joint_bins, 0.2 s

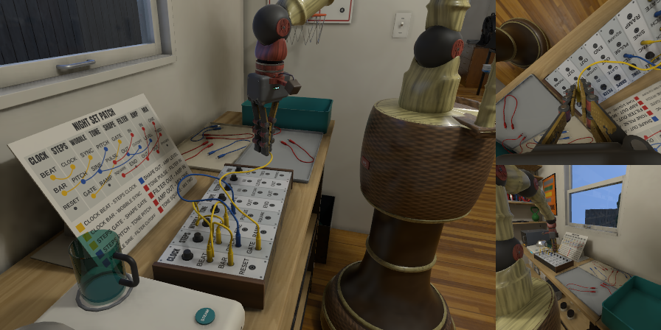R joints -25 -2 76 46 -4 60 82, 584 243 1013, 3 -5 -100, 82 57 0, 8. Torso joints 287. Base. Camera 687 1012 1318, -7 -90 -42, -100 8 0

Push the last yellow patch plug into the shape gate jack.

125 131 121 128 123 132 56 0 127 128 128 128
